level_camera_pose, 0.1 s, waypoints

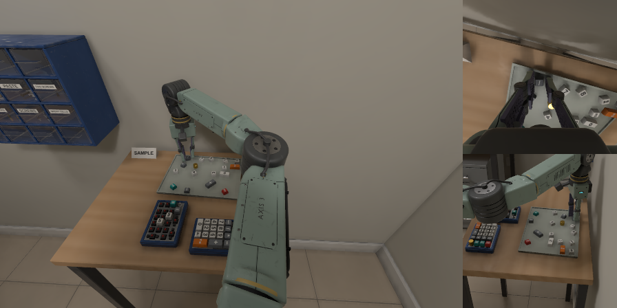R -170 479 603, 0 100 0, 98 0 18, 21. Base. Camera 510, 0 62 78, 100 0 0
R458620401500600500598500518021 B500500500

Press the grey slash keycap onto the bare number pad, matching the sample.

R458620401500600500598500518012
